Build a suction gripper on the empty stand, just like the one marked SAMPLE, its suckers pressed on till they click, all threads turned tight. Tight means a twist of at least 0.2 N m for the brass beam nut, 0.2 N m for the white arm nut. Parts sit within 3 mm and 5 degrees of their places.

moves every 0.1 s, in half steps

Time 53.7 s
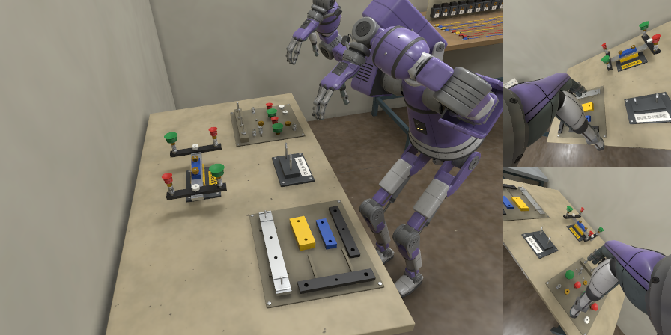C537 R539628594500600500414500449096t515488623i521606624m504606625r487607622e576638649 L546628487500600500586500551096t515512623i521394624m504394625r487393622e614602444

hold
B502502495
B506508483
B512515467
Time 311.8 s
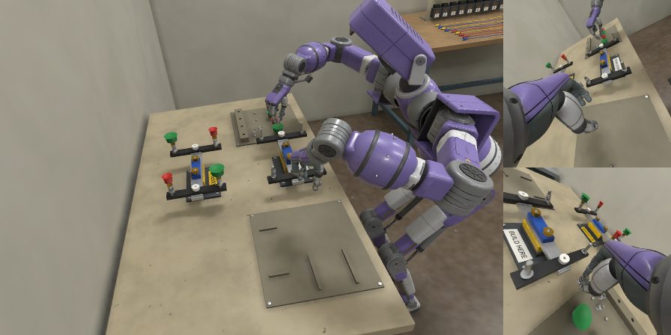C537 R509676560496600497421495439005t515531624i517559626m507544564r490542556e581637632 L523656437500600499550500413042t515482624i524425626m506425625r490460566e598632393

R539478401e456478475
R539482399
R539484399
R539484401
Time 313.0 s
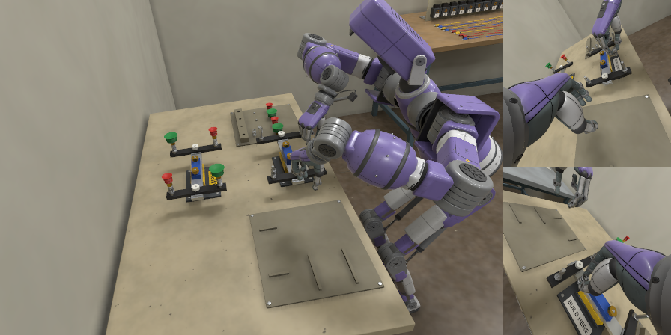C537 R534666495496600497421495439006t516531625i516559626m507545563r490543556e545618590 L523656437500600499550500413042t515482624i524425626m506425625r490460566e597632393

R529500432
R518510458
R509510480
R502504494
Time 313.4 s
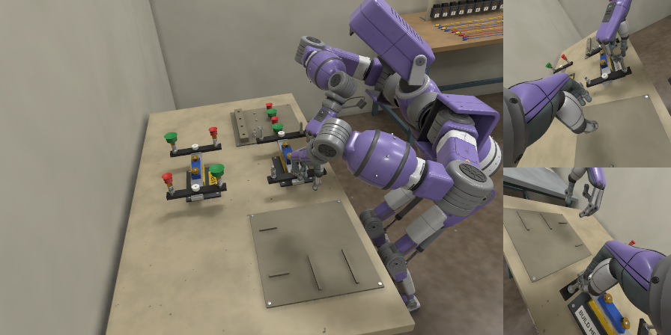C537 R538667486496600497421495439006t516531625i516559626m507545563r490543556e541617577 L523656437500600499550500413042t515482624i524425626m506425625r490460566e597632393

hold
R500500500
hold
R499502502
R499502504
R496502505t500509497
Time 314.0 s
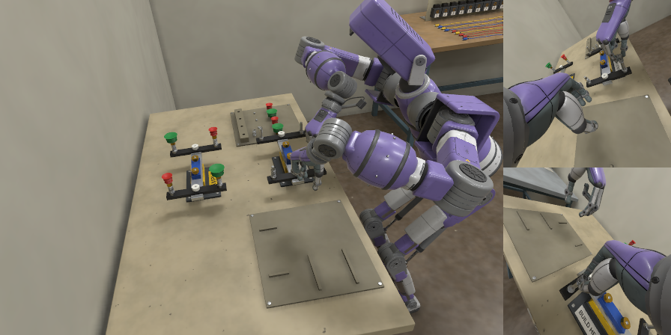C537 R537668487496600497421495439006t516531625i516559626m507545563r490543556e541617578 L523656437500600500550500413042t515482624i524425626m506425625r490460566e597632393

R496502505
R499506504
R499510502
R500512500
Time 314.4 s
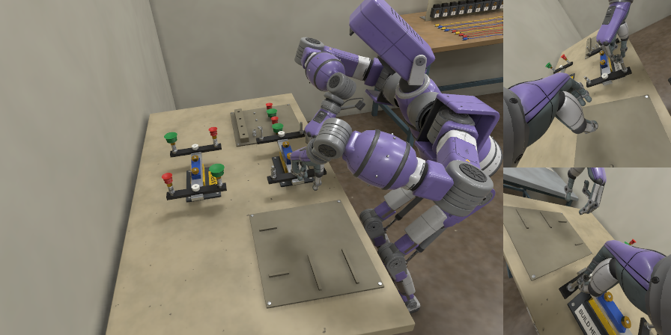C537 R537669488496600497421495439006t516531624i516559626m507545563r490543556e541618579 L523656437500600500550500413042t515482624i524425626m506425625r490460566e597632393

R500512500
R500512500
R500512500e501496496
R500512500e501496496
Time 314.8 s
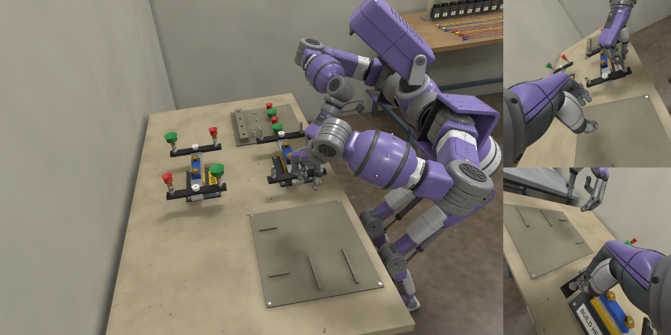C537 R537672488496600497421495439006t516531624i516559626m507545563r490543556e541619578 L523656437500600500550500413042t515482624i524425626m506425625r490460566e597632393

R500510500e499504497
R502512501t500508498
R500512500
R500512500
